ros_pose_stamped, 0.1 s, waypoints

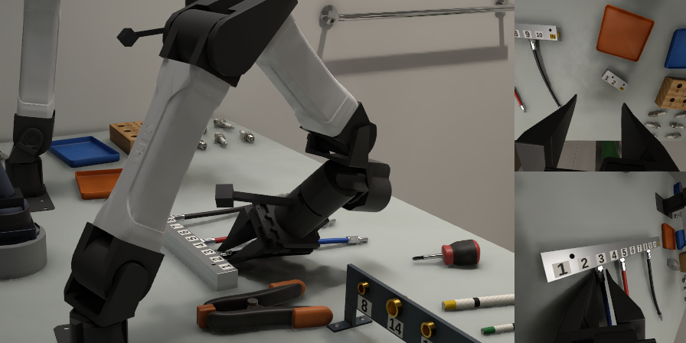R 279 -104 819, -40 58 -71, -8 75 66, 19. L 312 242 955, 0 2 -100, 4 100 2, 75. Camera -97 -1124 1278, 36 88 -30, 93 -37 2
right_pose: {position: {x: 0.2786, y: -0.1042, z: 0.8192}, orientation: {x: 0.110, y: -0.919, z: -0.336, w: 0.175}}
right_gripper: {position: 0.0192}
left_pose: {position: {x: 0.3115, y: 0.2420, z: 0.9553}, orientation: {x: -0.018, y: -1.000, z: -0.008, w: 0.001}}
left_gripper: {position: 0.0750}

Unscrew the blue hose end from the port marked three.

right_pose: {position: {x: 0.2768, y: -0.1013, z: 0.8181}, orientation: {x: 0.071, y: -0.969, z: -0.153, w: 0.181}}
left_pose: {position: {x: 0.3116, y: 0.2420, z: 0.9553}, orientation: {x: -0.018, y: -1.000, z: -0.008, w: 0.001}}
